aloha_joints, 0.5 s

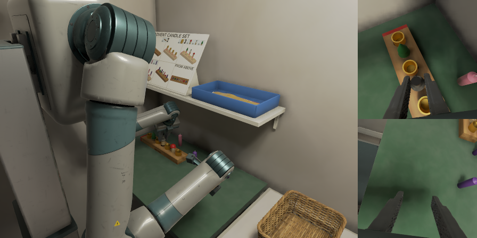R joints -20 8 11 125 40 -96 -92, 336 -213 97, 18 47 -87, 98 1 21, 59. L joints 12 2 -20 92 -25 -103 87, 544 253 76, 14 48 -87, 96 -28 0, 28. Torso joints 914. Base. Camera -149 -649 705, 61 68 -41, 74 -67 0
[0.214, 0.034, -0.348, 1.606, -0.432, -1.801, 1.520, 0.22, -0.345, 0.133, 0.184, 2.173, 0.697, -1.670, -1.609, 0.46, 0.914, 0.000, 0.000, 0.000]

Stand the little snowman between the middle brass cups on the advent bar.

[0.209, 0.033, -0.346, 1.582, -0.433, -1.775, 1.531, 0.14, -0.345, 0.132, 0.184, 2.173, 0.697, -1.669, -1.609, 0.46, 0.914, 0.000, 0.000, 0.000]
